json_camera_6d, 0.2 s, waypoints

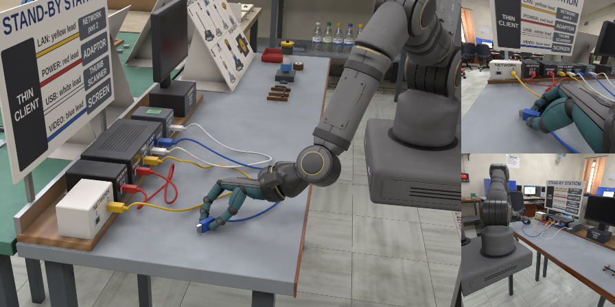R -37 120 1000, -59 81 -1, -64 -46 61, 11, tips 13 28 105, 18 50 106, 4 53 106. Base. Camera 552, 2 -90 -43
{"arm": {"position": [-0.037, 0.120, 1.000], "rotation": [-0.487, -0.366, -0.793, -0.644, -0.462, 0.609], "gripper": 0.011, "thumb": [0.013, 0.028, 0.105], "index": [0.018, 0.050, 0.106], "middle": [0.004, 0.053, 0.106]}, "base": [0.000, 0.000, 0.000]}

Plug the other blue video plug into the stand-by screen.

{"arm": {"position": [-0.036, 0.121, 1.000], "rotation": [-0.494, -0.368, -0.788, -0.641, -0.459, 0.616], "gripper": 0.008, "thumb": [0.013, 0.027, 0.105], "index": [0.018, 0.050, 0.105], "middle": [0.004, 0.047, 0.106]}, "base": [0.000, -0.001, 0.000]}
